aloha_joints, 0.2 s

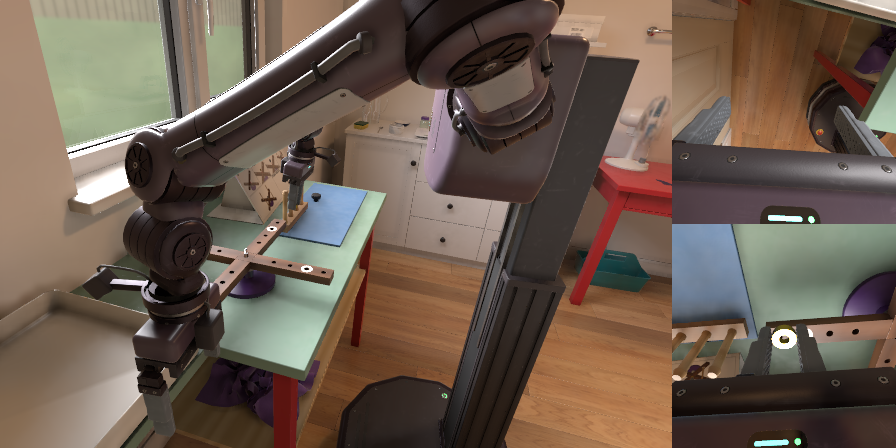R joints 96 37 -109 111 -73 -8 -11, 445 -132 150, 12 -1 -99, 9 100 0, 25. L joints -38 118 8 100 -54 16 117, 424 464 155, 0 0 -100, 0 -100 0, 110. Torso joints 770. Base. Camera 212 782 568, 11 -89 -45, -98 -16 7
[-0.661, 2.061, 0.146, 1.740, -0.944, 0.285, 2.035, 1.00, 1.682, 0.643, -1.903, 1.945, -1.270, -0.135, -0.198, 0.23, 0.770, 0.000, 0.000, 0.000]

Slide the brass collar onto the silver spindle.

[-0.647, 2.060, 0.142, 1.743, -0.953, 0.288, 2.033, 1.00, 1.735, 0.465, -1.913, 1.862, -1.260, -0.060, -0.102, 0.00, 0.767, 0.000, 0.000, 0.000]
